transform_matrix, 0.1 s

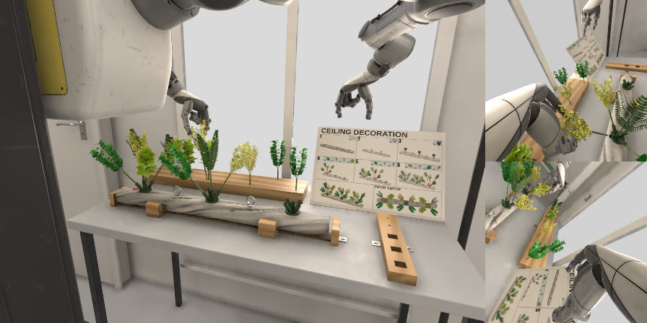R 743 -391 285, 25 -7 -97, 28 96 1, 51, tips 11 5 134, 16 96 135, 7 47 80, -11 43 71. L 567 98 228, -24 -20 -95, -82 56 9, 26, tips 14 -20 134, 16 -75 135, 7 -49 68, -11 -46 61. Base. Camera -272 -426 397, 88 38 -27, 39 -92 0
right matrix: -0.926 0.281 0.252 0.743 0.273 0.960 -0.068 -0.391 -0.261 0.006 -0.965 0.285; gripper: 0.051; thumb: 0.011 0.005 0.134; index: 0.016 0.096 0.135; middle: 0.007 0.047 0.080; ring: -0.011 0.043 0.071
left matrix: -0.517 -0.822 -0.239 0.567 -0.802 0.563 -0.200 0.098 0.299 0.088 -0.950 0.228; gripper: 0.026; thumb: 0.014 -0.020 0.134; index: 0.016 -0.075 0.135; middle: 0.007 -0.049 0.068; ring: -0.011 -0.046 0.061
base: 0.000 0.000 0.000

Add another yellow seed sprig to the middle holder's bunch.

right matrix: -0.926 0.281 0.252 0.743 0.273 0.960 -0.067 -0.391 -0.261 0.007 -0.965 0.285; gripper: 0.050; thumb: 0.012 0.005 0.134; ring: -0.011 0.043 0.070
left matrix: -0.516 -0.821 -0.242 0.564 -0.803 0.563 -0.197 0.096 0.298 0.093 -0.950 0.223; gripper: 0.012; thumb: 0.014 -0.025 0.134; index: 0.017 -0.070 0.134; middle: 0.007 -0.048 0.071; ring: -0.011 -0.045 0.063
